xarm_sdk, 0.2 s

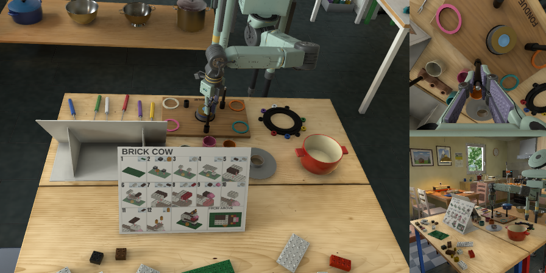R 628 -262 144, 0 0 -100, -69 73 0, 12. Base. Camera 1750 -464 1139, -69 12 -71, 8 99 9
arm.set_servo_cartesian([628.3, -261.8, 143.6, -179.7, -0.1, -136.5])
arm.set_gripper_position(85)
base.move(0.0, 0.0, 0.0)

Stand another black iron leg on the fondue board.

arm.set_servo_cartesian([628.3, -261.8, 134.6, -179.6, -0.6, -136.5])
arm.set_gripper_position(0)
base.move(-0.1, -0.2, 0.0)
